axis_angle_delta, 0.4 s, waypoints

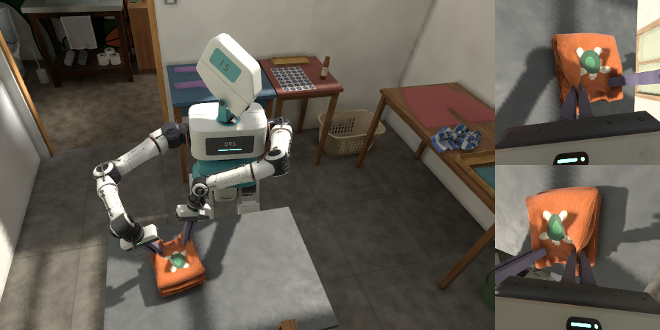R 462 -315 903, -16 33 -93, 9 -93 -34, 8. L 429 -206 904, 28 -27 -92, 23 -91 34, 6. Base. Camera 1222 -144 2069, -71 15 -68, 15 99 6

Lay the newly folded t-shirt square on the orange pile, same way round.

right position: -0.1 -0.2 -0.9; rotation: -0.49 -0.66 0.57 0.2; gripper: 0.4
left position: 0.1 0.0 -0.9; rotation: 0.33 0.07 -0.94 1.2; gripper: 0.5
base: 0.0 0.0 0.0
